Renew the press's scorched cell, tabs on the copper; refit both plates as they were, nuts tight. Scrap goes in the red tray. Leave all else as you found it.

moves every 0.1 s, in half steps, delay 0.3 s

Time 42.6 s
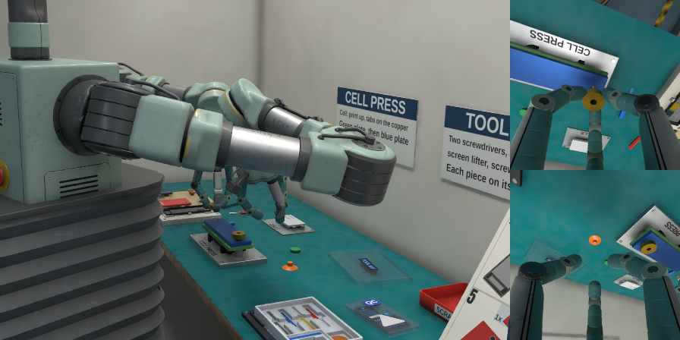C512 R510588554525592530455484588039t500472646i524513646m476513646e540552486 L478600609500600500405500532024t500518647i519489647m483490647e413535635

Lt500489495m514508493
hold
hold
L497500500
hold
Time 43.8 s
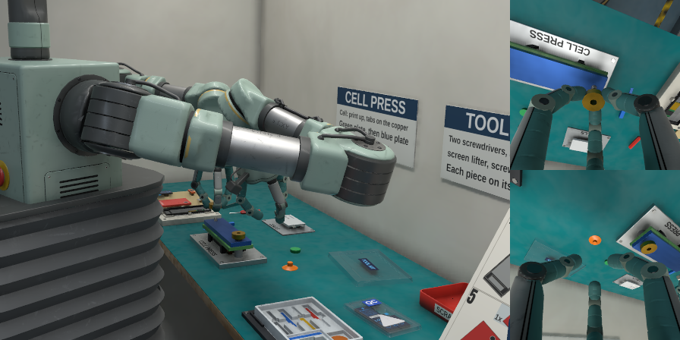C512 R510588554524592530455484588039t500472646i524513646m476513646e540552486 L478600609500600500405500533023t500518647i518489647m483491647e413535635

R446530567478522527500 L397536564500542500500t500493497i490506495m510505495
R442532571476526528500 L407564558500544500500
R442532571475526526500 L434582540500540500500i489506495
R446530567475524524500 L461584522500532500500
R459526553480518520500 L482570507500522500500
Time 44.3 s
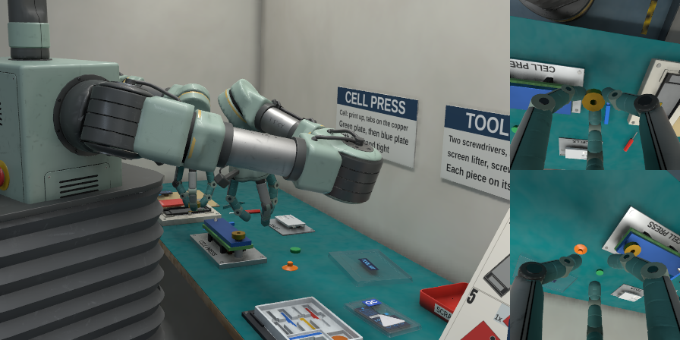C512 R503593563514597517467488594040t500472646i524513646m476513646e538555499 L463604619501600500414500551023t500518647i519489647m484490647e399535641

R469518537486514514500 L493552501t500494498i491505497m507504497
R481510521491508508500 L497530500t500498499i497502499m502502499
Lt500501500i501500500m499500500
Lt500502500i502499500m498499500
R499498498 Lt500503500i503498500m498498500
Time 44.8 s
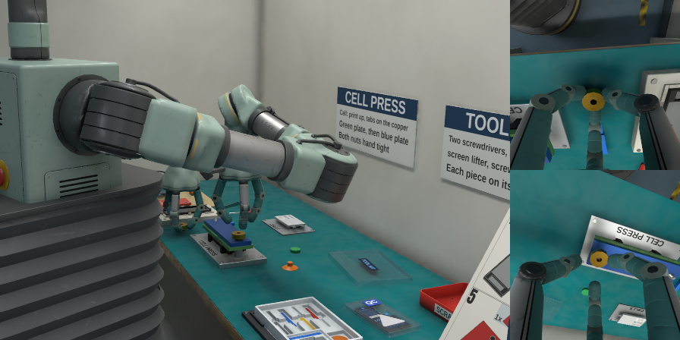C512 R493599574501600501482499598040t500472646i524513646m476513646e531559517 L457619623501600500425501566024t500519647i519489647m483490647e390543643

Lt500504500i504498500m497498500
Lt500509500i507496500m493496500
Lt500509500i507496500m492496500
Lt500508499i507496499m493496499
Lt500505499m495497499
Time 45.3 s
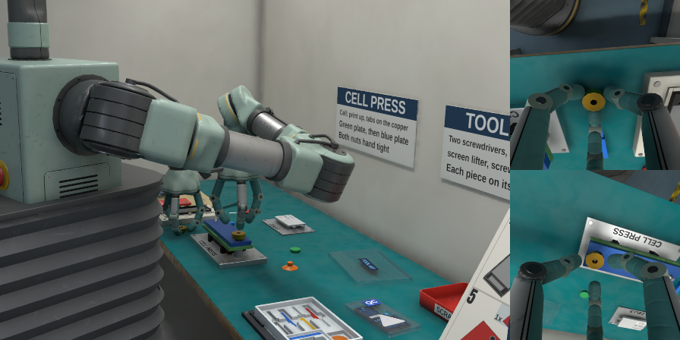C512 R493599575500600500483500599040t500472646i524513646m476513646e530560519 L457620624501600500425501566031t500522647i522488647m481489647e390544643

Lt500501500i501499500m499499500
Lt500501500
Lt500496500i494503499m506504499
Lt500492498i489506497m511506496
Lt500490497i488507496m513507495
Lt500491497i490506496m510506496
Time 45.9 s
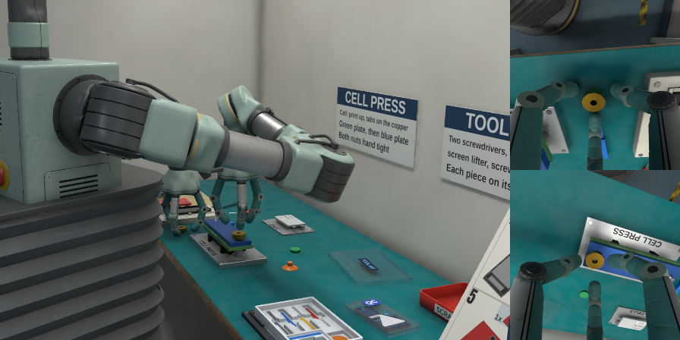C512 R493599575500600500483500599040t500472646i524513646m476513646e530560519 L457620624501600500425501566048t500531646i528484646m473484646e390544643

Lt500504502i505497503m493496503
Li506495504m491494504
Lt500507503i507495504m490494504
R500498497 L500496497t500502501i503498501m496498501
Lm500501500
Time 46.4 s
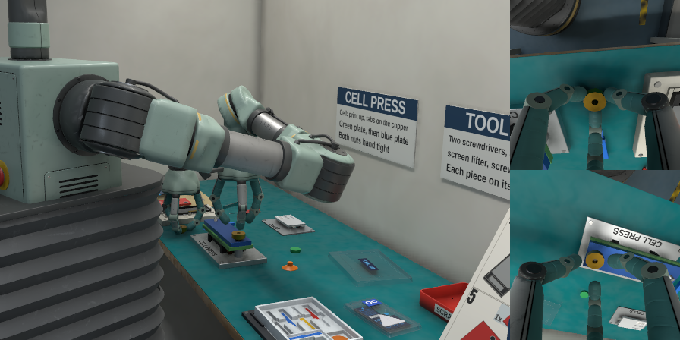C512 R493599575500600500483500599040t500472646i524513646m476513646e530560519 L457620624501600500425501566027t500522644i520490644m482490644e391544643

Lm501501500
L500498497
Lm501500500
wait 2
R499514498501500502500
R499530498
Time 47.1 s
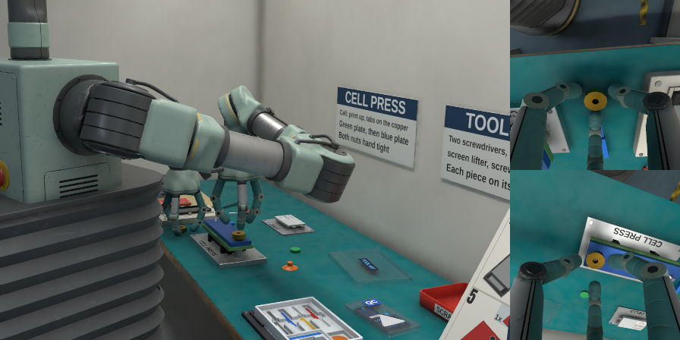C512 R493599575500600500483500599040t500472646i524513646m476513646e530560519 L457620623501600500425501566041t500528647i525486647m475486647e391544643

R499540498
R499538498 Li500499500
R499528498
hold
hold
Rt500504500i497499500m503499500
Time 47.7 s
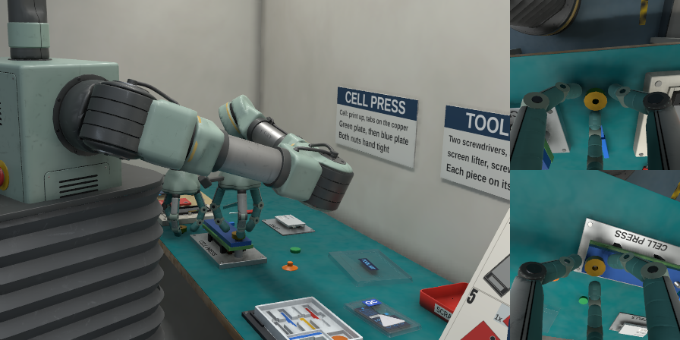C512 R493605575500600500483500599040t500472646i524513646m476513646e529564518 L457620623501600500425501566041t500528647i525486647m476486647e391544643

Rt500512500i490495500m510495500
Lt500499500
Rt500502499i497498499m503498499
Rt500506496i491495495m509495495
Rt500513493i483490490m517490490 Li500501500
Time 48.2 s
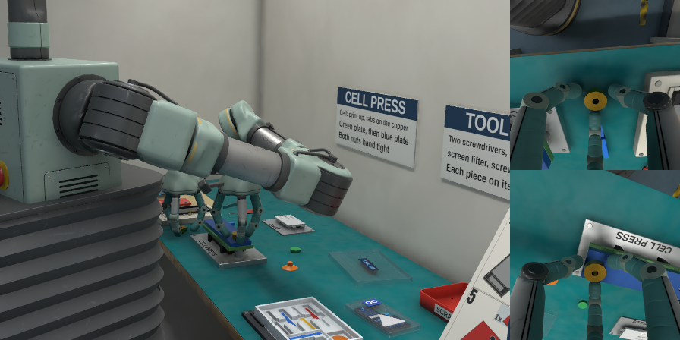C512 R493607575500600500483500599033t500476647i521512646m479512646e529565517 L457620623501600500425501566041t500528647i525486647m476486647e391544643

Rt500516492i480488488m521488488
Rt500515493
Ri481490489
Lt500501500
Ri480491489
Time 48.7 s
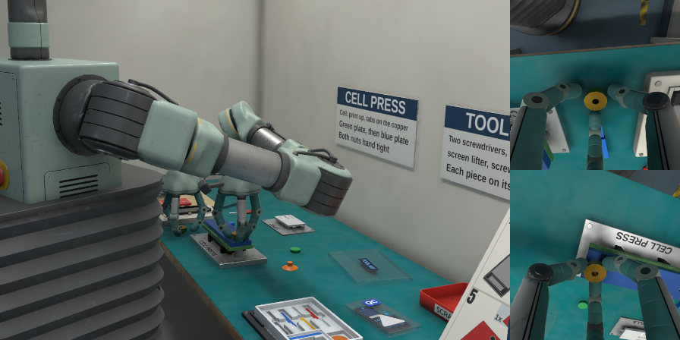C512 R493607575500600500483500599023t500481645i517509645m483510646e529566517 L457620623501600500425501566040t500528647i525486647m476486647e391544643

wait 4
R499494498
Rm519487488
hold
Lt500499500
Li499499500
hold
hold
R500494497500456500500 L499478498
R502494499502412499500e516454500 L497460497502500499500t500504500i503498500m497498500
R502494499502376499500 L497442497508504491500t500513500i511494500m490494500
R500494500502362499500 L496438495516508481500t500520500i518490500m483490500
R500494500500358500500 L496438495524512472500t500523500i521489500m480488500
R500494500500356500500 L496438495528514468500e462464508
R500494500500356500500 L496440495530514467500
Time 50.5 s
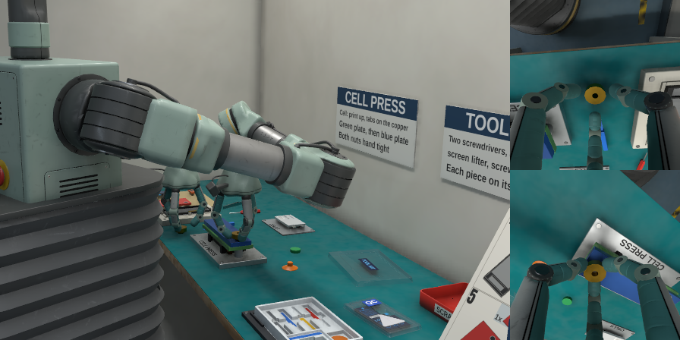C512 R493607575500600500449500586023t500481645i516510645m482509646e530561517 L457615623502600501425501566048t500532647i527484647m473484647e390541643

R500494500501356502500 L493440495531514466500
R500494500501354502500 L495440494532514467500
R497494500502354499500m521489488 L493440495532514467500
R497494500502356499500 L496442495534514469500
R497494500502356499500 L496446495531512471500
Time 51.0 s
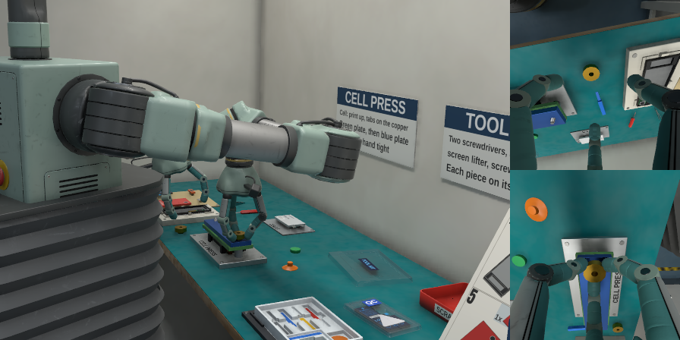C512 R493607575500600500400500504023t500481645i516510645m482509646e533550517 L457603623523596518432503573093t500555647i547473647m453473647e382534645

R497494500500356500500 L496456495525510476500
R497494500500354500500 L496466495521512485500e490482501
R496494498500354500500 L497480497529536504500e503468497
R496494498500356500500 L497488497544564523500e513450494
R496494498500356500500 L499494498556586539500
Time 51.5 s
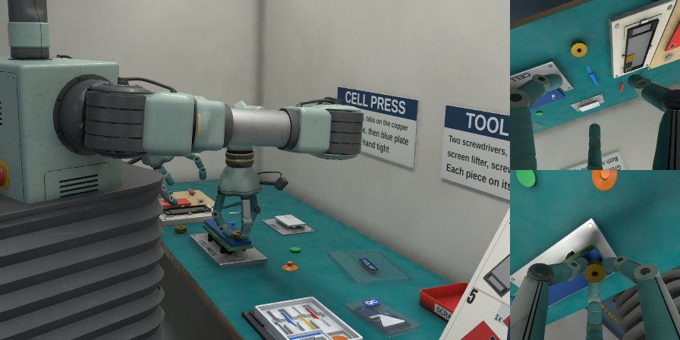C512 R493607575500600500443500418023t500481645i516510645m482509646e534541518 L457592623545583535439499579094t500555647i548473647m453472647e377530645

R496494498500356500500 L497498497560596546500
R497494497500356500500 L497498497563600549500e525436486
R497494497500356500500 L497498497563600549500
R497492497500356500500 L499496498563600549500e528428481
R497494497500354500500 L497496497563600549500e524440482
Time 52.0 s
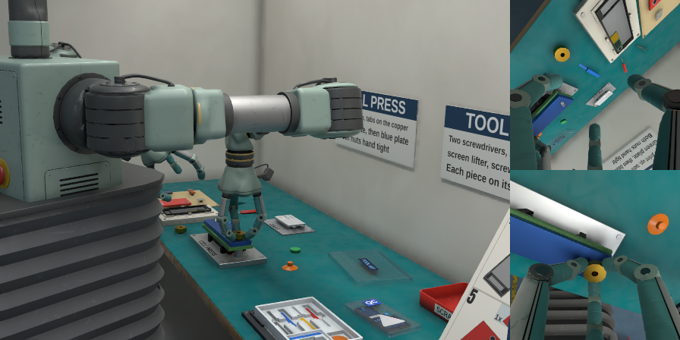C512 R493607575500600500539500408023t500481645i516510645m482509646e534533520 L457590623549578538479468592094t500555647i548473647m453472647e378521645

R497494497500354500500 L499496498563600549500e520460486
R499494496500364500500t500511495i486492492m516492491 L497498497560596546500e509482492
R499492496500406500500t500504499i495497498m506497498 L499498498544570533500
R499492496500462500500t500499500i501500500m499500500 L499498498525540520500
R499494496500532500500t500498500i502501500m498501500
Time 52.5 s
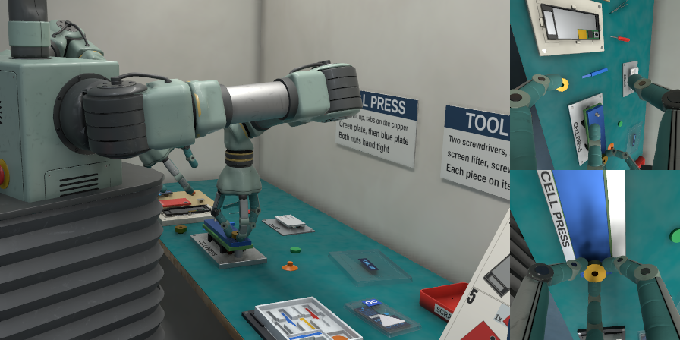C512 R493607575500600500599500483023t500481645i516510645m482509646e532525522 L457590623549578538553439559094t500555647i548473647m453472647e383508641

R500496497500590500500t500497499i502502499m497501499
R500498497500626500500i502502499m498501499
R500498497500642500500t500498500m498501500
R499498498500646500500t500498500i502501500
R499498498500648500500t500498501i502501501m499501501
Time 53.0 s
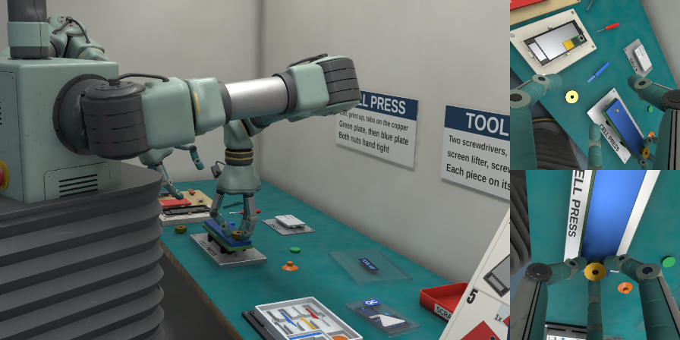C512 R493606575500600500600500503028t500479646i520511646m480511646e532524522 L457590623549579538576440526094t500555647i548473647m453472647e384507641

R499498498500648500500t500497501m499502501
R500498497500648500500i502501501
R500498497500648500500
R499498498500650500500
R499498498500650500500
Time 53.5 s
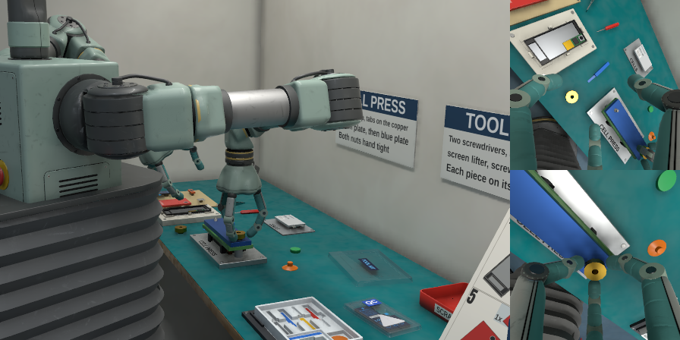C512 R493606575500600500556500417034t500475646i522513646m478512646e533530520 L457590623548579538576440526094t500555647i548473647m453472647e384507641

R499498498500650500500
R499498498500648500500
R497498497500648500500
R497498497500648500500
R499498498500648500500
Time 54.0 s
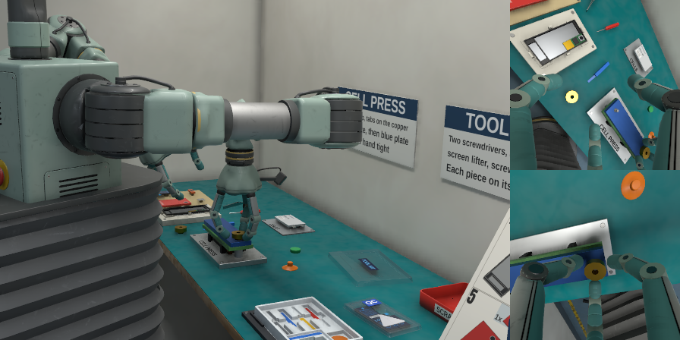C512 R493606575500600500457500410036t500474646i523513646m478513647e534539519 L457590623548579538576440527094t500555647i548473647m453472647e384507641

R499498498500648500500
R499498498500648500500e492554497
R499498498500650500500
R497498497500650500500t500504500i497498500m504498500
R500498497500648500500t500511500i491494500m509495500
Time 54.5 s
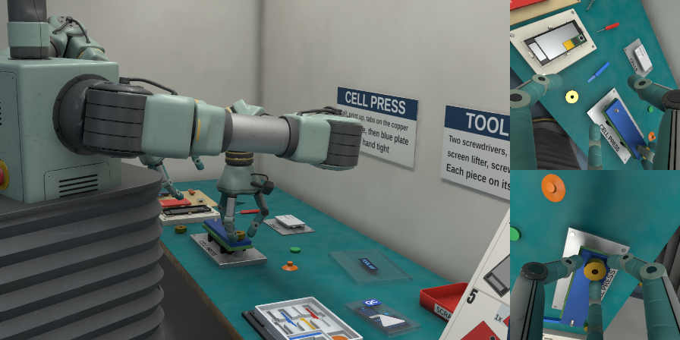C512 R493606575500600500401500490036t500474646i523513646m478513647e533547518 L457590623548579538576440527094t500555647i548473647m453472647e384507641

R500498497500640500500t500504499i495497498m506496498
R500498497500602500500t500502500i498499500m502498500 Le494510505
R499498498500560500500t500504498i495497498m505496497
Rt500511496i487493495m513491494
Rt500513494i484491492m516489491
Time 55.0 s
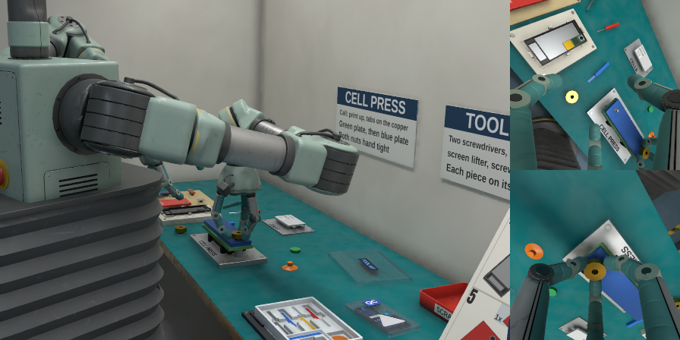C512 R493606575500600500440500580026t500480647i519510647m482511647e531557517 L457590623548579538576440527094t500555647i548473647m453472647e384507641

Rm515489492
Rt500513495
R497496497500474500500t500511495i487493493m513489492
R497496497500430500500t500511496i488493494m512490493
R500496497500388500500t500510496i489493495m511491494
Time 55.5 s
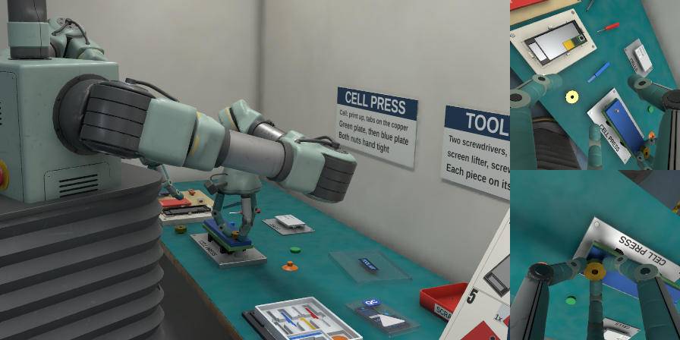C512 R493606575500600500463500593023t500481646i517510646m484511646e531560517 L457590623548579538576440527094t500555647i548473647m453472647e383508641

R500496497500364500500i491492495
R500496497500354500500t500509496
R500496497500352500500m511492494
R500496497500350500500i492493495
R500496497500350500500
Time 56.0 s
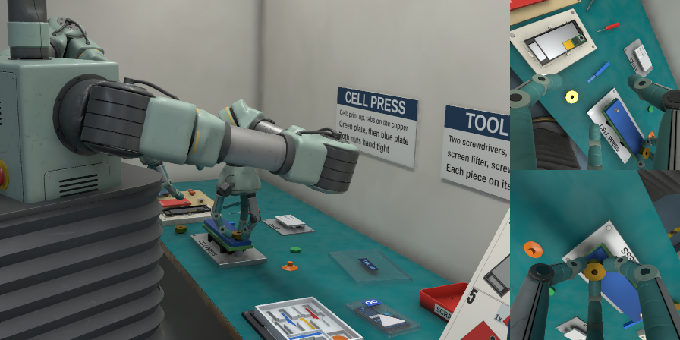C512 R493606575500600500423500564023t500480646i516511646m483510646e532555517 L457590623548579538576440527094t500555647i548473647m453472647e383508641

R499496498500350500500t500510496i491492495m512492494
R499496498500350500500
R499496498500350500500
R499496498500350500500
R499496498500348500500
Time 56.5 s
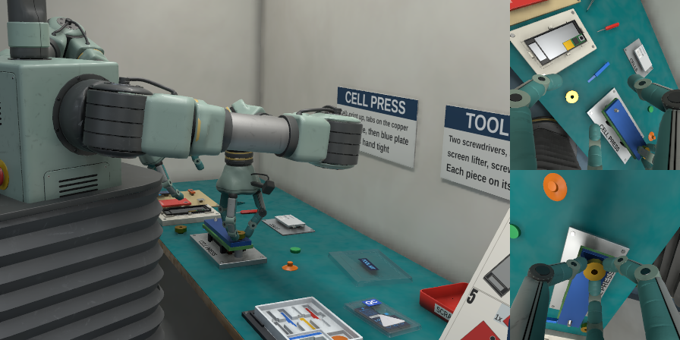C512 R493606575500600500406500467023t500480646i516510646m483510646e534545518 L457590623548579538576440527094t500555647i548473647m453472647e383508641

R499496498500348500500
R499496498500350500500
R499496498500350500500
R499496498500350500500
R499496498500350500500
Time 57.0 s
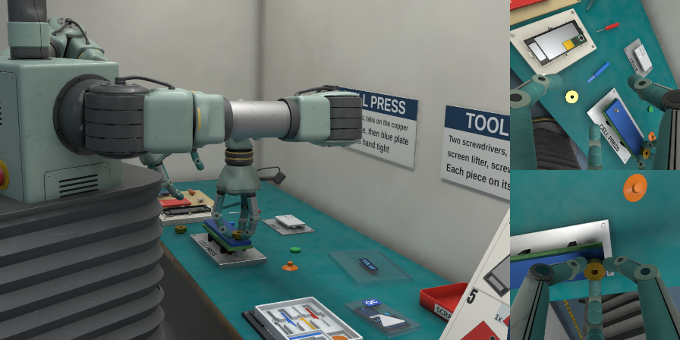C512 R493606575500600500482500402023t500480646i517510646m483510646e534536519 L457590623548579538576440527094t500555647i548473647m453472647e383508641

R499496498500350500500i491491495
R499496498500348500500
R499496498500348500500
R499496498500350500500
R499496498500350500500
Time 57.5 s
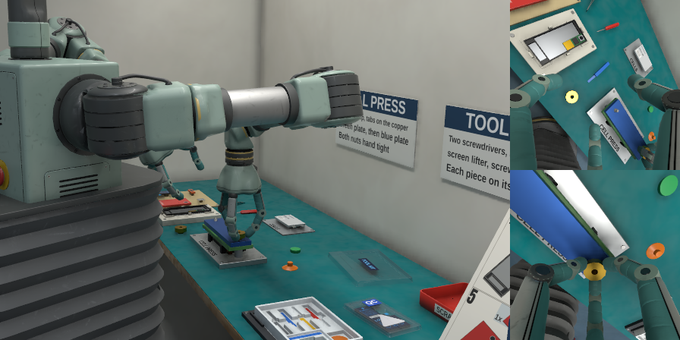C512 R493606575500600500575500434023t500480646i517510646m483510646e533528521 L457590623548579538576440527094t500555647i548473647m453472647e383508641

R499496498500350500500
R497496497500378500500t500506498i495495498m506496497
Rt500501500i500500501m501500500
R497498497500496500500t500499500i501501500m499501500
R499498498500562500500t500497500i502501500m498501500
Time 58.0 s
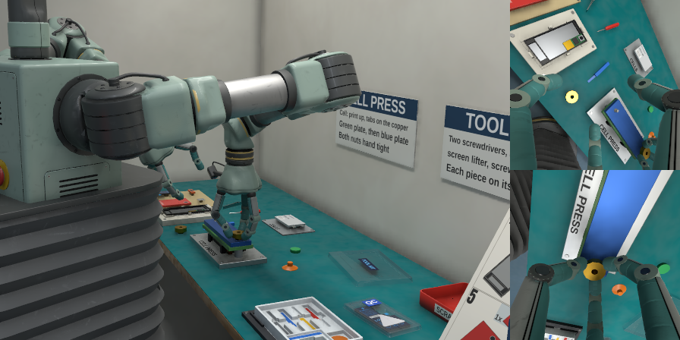C512 R493606575500600500595500533023t500480646i517510646m483510646e531521522 L457590623548579538576440527094t500555647i548473647m453472647e383508641

R499500498500610500500t500496499i503501499m497501499
R499498498500636500500t500495500i504502500m496501500
R499498498500646500500m496501500
R500498497500648500500
R500498497500648500500
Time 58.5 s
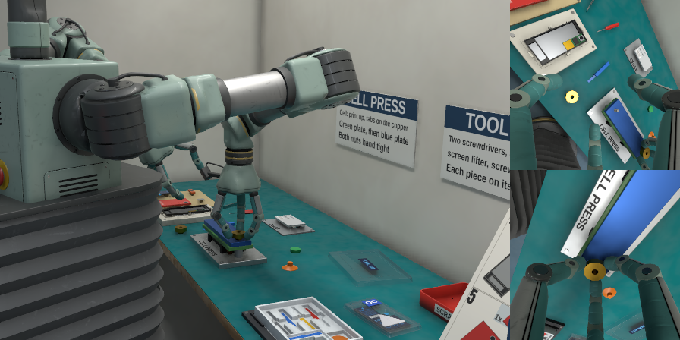C512 R493606575500600500594500535029t500477647i519512647m481512647e531521522 L457590623548579538576440527094t500555647i548473647m453472647e383508641

R500498497500648500500i501500500
R499498498500648500500
R499498498500650500500
R499498498500650500500e503548492 Le501502502
R499498496500650500500
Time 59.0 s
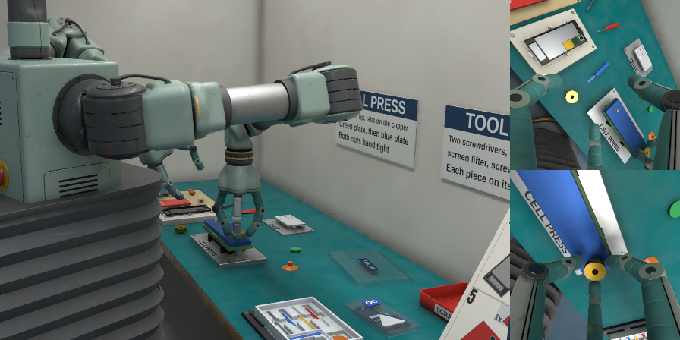C512 R493606575500600500579500439036t500474647i522513647m477513647e533527521 L457590623548579538576440527094t500555647i548473647m453472647e383508641

R499498496500648500500
R500498497500648500500
R499498498500648500500
R499498498500648500500
R499498498500648500500
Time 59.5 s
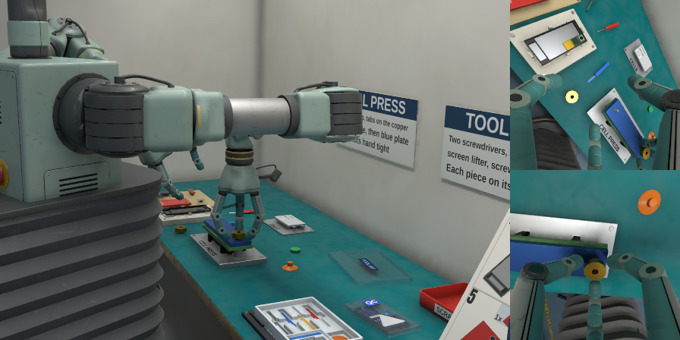C512 R493606575500600500487500401037t500474647i523513647m477513647e534536519 L457590623548579538576440527094t500555647i548473647m453472647e383508641

R499498498500648500500
R499498498500648500500
R499498498500650500500
R497498497500650500500t500509500i493496500m508496500
R499498498500648500500t500502499i497498499m503499499
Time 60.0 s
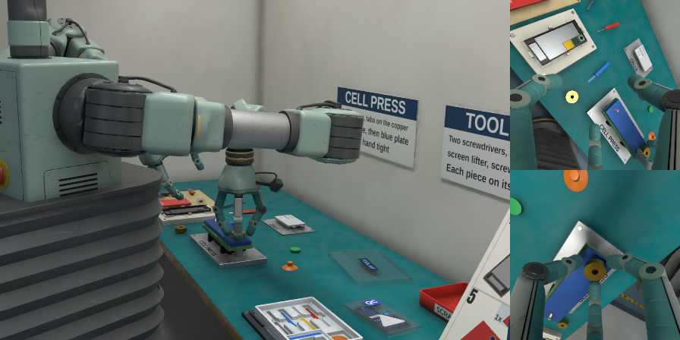C512 R493606575500600500408500460037t500474647i523513647m477513647e534545518 L457590623548579538576440527094t500555647i548473647m453472647e383508641

R499498498498624501500t500506498i493496497m508496497
R499498498498580501500t500501500i496497500m505497500
Rt500499501i501501501m503498501
Rt500501499i497500499m501498499
Rt500506497i492498496m506495496
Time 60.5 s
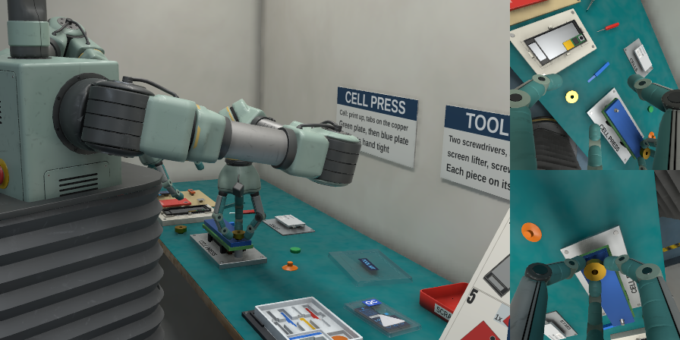C512 R493606575500600500417500556027t500478646i518510646m481511646e532554517 L457590623548579538576440527094t500555647i548473647m453472647e383508641

Ri492496496
R500498497500492500500i493497497
R500496497502454499500m506496497
R500496497502410499500
R500496497502374499500
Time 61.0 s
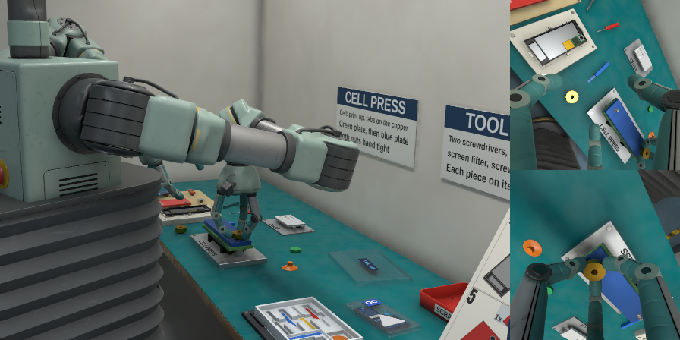C512 R493606575500600500428500569025t500479646i518509646m483510646e532555517 L457590623548579538576440527094t500555647i548473647m453472647e383508641

R499496498500358500500
R499496498500352500500
R499496498500350500500
R499496498500350500500
R499496498500350500500
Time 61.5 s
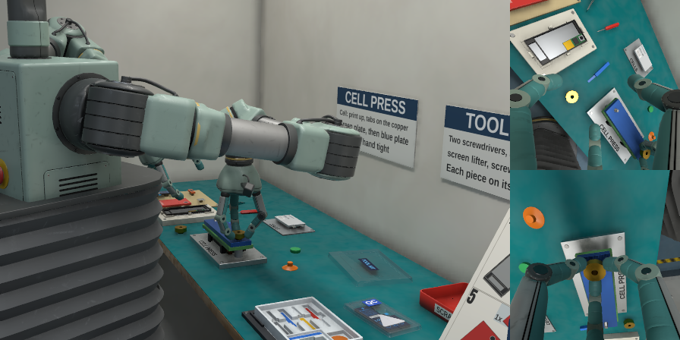C512 R493606575500600500402500518025t500479646i517510646m483510646e533549517 L457590623548579538576440527094t500555647i548473647m453472647e383508641

R499496498500350500500t500505498i493495497m509496496
R499496498502350499500t500506497i492494496m510496495
R499496498502348499500t500507497i491494495m511495494
R499496498500348500500m511495495
R499496498500350500500m510495495
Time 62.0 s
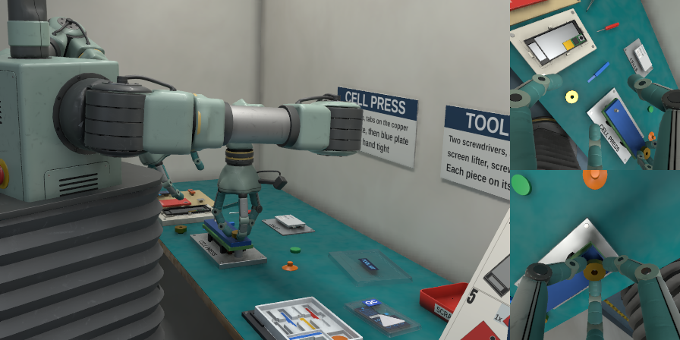C512 R493606575500600500435500424024t500479646i517510646m483510646e534540518 L457590623548579538576440527094t500555647i548473647m453472647e383508641

R499496498500350500500
R499496498500350500500
R499496498500350500500
R499496498500350500500
R497496497500350500500
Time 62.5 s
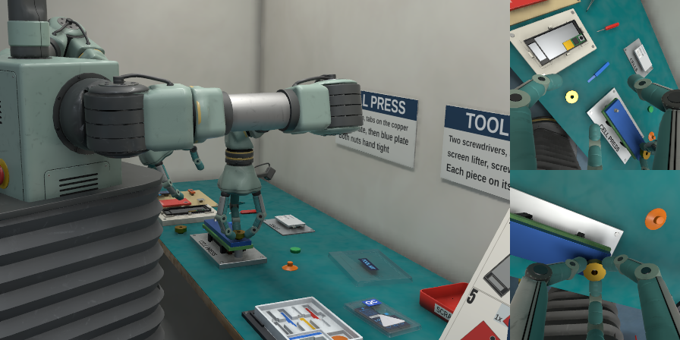C512 R493606575500600500533500406024t500480645i517509645m483511645e533531520 L457590623548579538576440527094t500555647i548473647m453472647e383508641

R497496497500348500500
R497496497500348500500
R497496497500350500500
R497496497500358500500t500505498i492496497m507496497
R499496498500402500500t500502499i497499499m503499499
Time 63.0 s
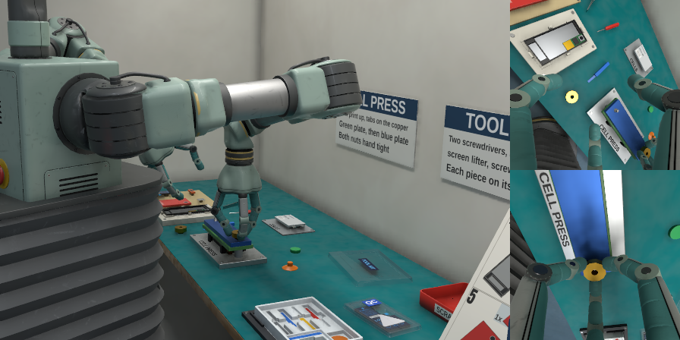C512 R493606575500600500598500481024t500480645i517509645m483511645e532524522 L457590623548579538576440527094t500555647i548473647m453472647e383508641

R499498498500458500500t500499500i501500500m499500500
R500498497500532500500t500497500i502500500m499501500
R500498497500588500500t500497500i503501500m498501500
R500498497500626500500
R500498497500642500500
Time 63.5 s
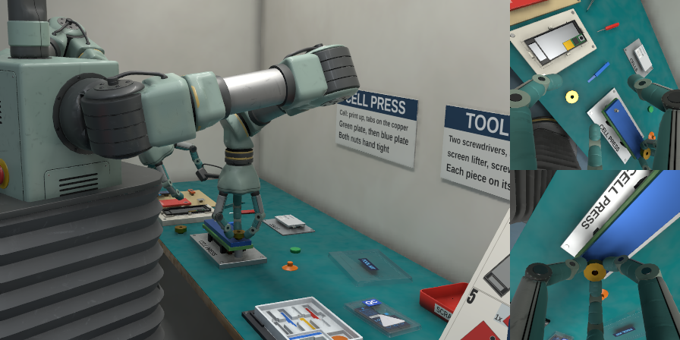C512 R493606575500600500581500558026t500479645i518510646m482511646e531519523 L457590623548579538576440527094t500555647i548473647m453472647e383508641

R499498498500646500500m499501500
R499498498500648500500t500499500i501501500m498501500
R499498498500648500500t500498501e509542489
R500498497500650500500i502502501m498500501
R500498497500650500500
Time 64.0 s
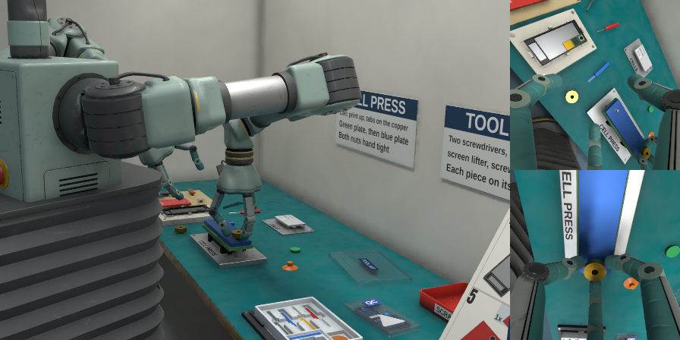C512 R493606575500600500599500485031t500476645i521511646m480512646e532523522 L457590623548579538576440527094t500555647i548473647m453472647e383508641

R499498498500650500500t500499500m498500500
R499498498500648500500t500499500m499500500
R499498498502648499500
R499498498500648500500
R497498497500650500500
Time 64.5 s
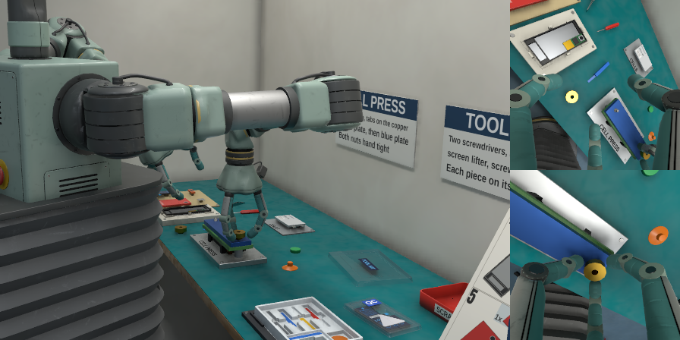C512 R493606575500600500538500407036t500474646i523513647m478513647e534531520 L457590623548579538576440527094t500555647i548473647m453472647e383508641

R497498497500650500500
R497498497500648500500
R499498498500648500500
R499498498500648500500
R500498497500650500500
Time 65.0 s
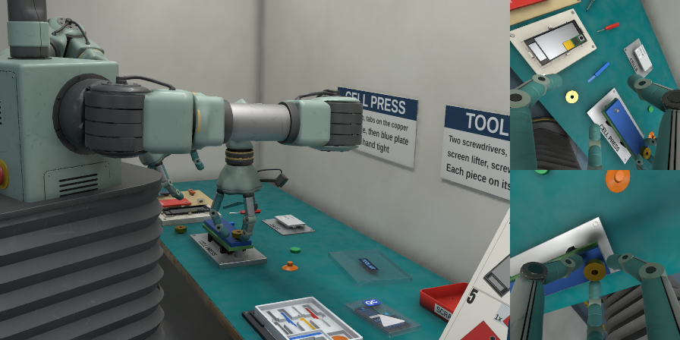C512 R493606575500600500440500420037t500473646i523513647m477513647e534540518 L457590623548579538576440527094t500555647i548473647m453472647e383508641

R500498497500650500500
R499498498500648500500
R499498498500648500500t500504500i496498500m504498500
R499498498500648500500t500511500i491495500m509495500
R499498498500642500500t500503499i495497498m504497498
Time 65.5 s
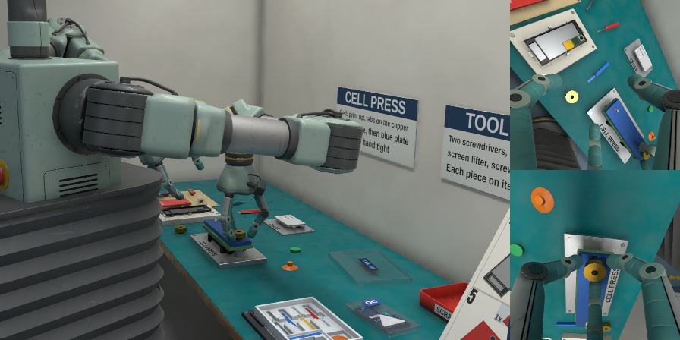C512 R493606575500600500401500511037t500473646i523513647m477513647e533548517 L457590623548579538576440527094t500555647i548473647m453472647e383508641

R499498498500604500500t500501500i498499500m502499500
Rt500503499i496498499m503498499
Rt500507498i491496497m508495497
Rt500510496i486493494m513492494
R500498497t500510496i486493493
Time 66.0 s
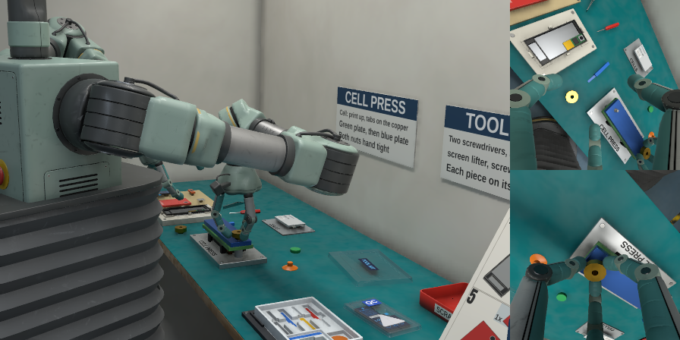C512 R493606575500600500453500588027t500478646i519510646m482511646e531557517 L457590623548579538576440527094t500555647i548473647m453472647e383508641

Ri486494493
R500498497500476500500m512492494
R500496497500432500500
R500496497500390500500e507470502
R500496497500364500500
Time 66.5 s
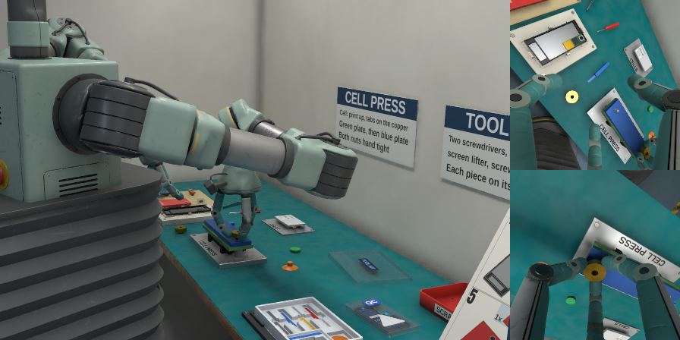C512 R493606575500600500462500592023t500481646i518508646m483511646e531558517 L457590623548579538576440527094t500555647i548473647m453472647e383508641

R499496498500354500500
R500496500500350500500
R500496500500350500500
R499496498500350500500
R499496498500350500500
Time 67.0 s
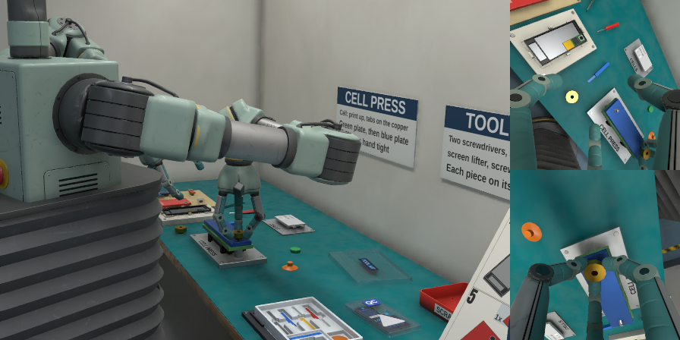C512 R493606575500600500408500538023t500481646i517509646m482510647e533552517 L457590623548579538576440527094t500555647i548473647m453472647e383508641

R499496498500350500500i488493494m514494493
R499496498500348500500
R497496500500348500500
R499496498500350500500
R497496497500350500500
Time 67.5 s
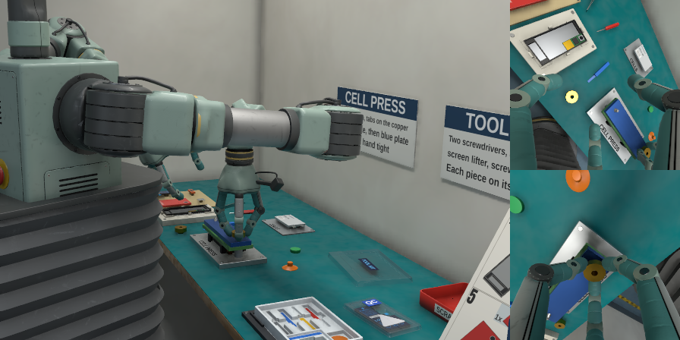C512 R493606575500600500420500439023t500481646i517509646m483510646e534542518 L457590623548579538576440527094t500555647i548473647m453472647e383508641

R497496497500350500500
R497496497500350500500
R497496497500350500500
R497496497500350500500
R497496497500348500500
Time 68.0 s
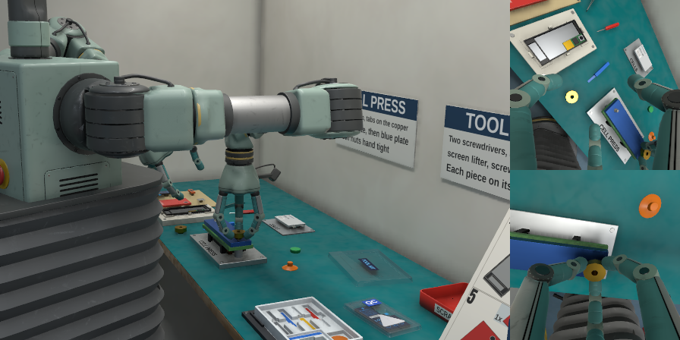C512 R493606575500600500513500401023t500480646i517509646m483510646e534533519 L457590623548579538576440527094t500555647i548473647m453472647e383508641

R497496497500348500500
R497496497500348500500
R497496497500350500500
R499496496500350500500
R500496497500350500500
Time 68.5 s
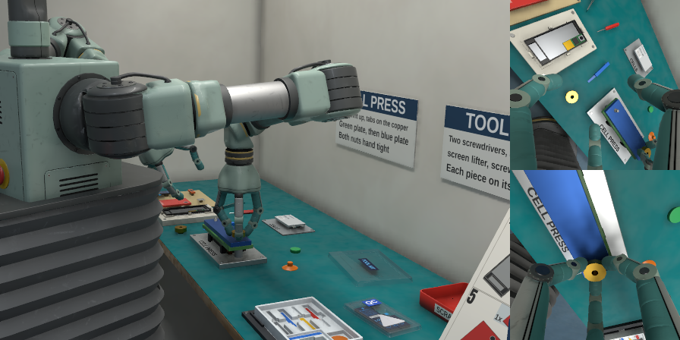C512 R493606575500600500592500461023t500481646i518509646m483511646e533526521 L457590623548579538576440527094t500555647i548473647m453472647e383508641

R500496497500378500500t500505498i493497497m506496497
R500498497500428500500t500500499i499500500m501500500
R500498497500496500500t500498500i501501500m499501500
R500498497500562500500t500497500i503501500m498501500
R500498497500610500500t500496500i503501499m497502499
